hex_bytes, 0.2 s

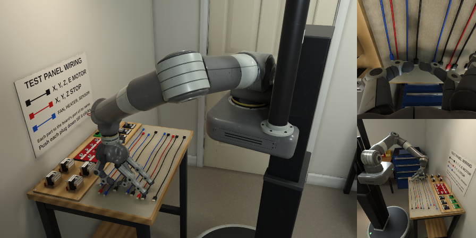R -234 674 805, 1 100 -9, 96 -4 -27, 11, tips 0 -18 158, 30 124 157, 0 16 161, -30 125 157. Base. Camera 694, 0 45 89, 100 1 0

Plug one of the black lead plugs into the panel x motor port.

8067F7870800800800ECE800800800800800800800800800800800800800800800
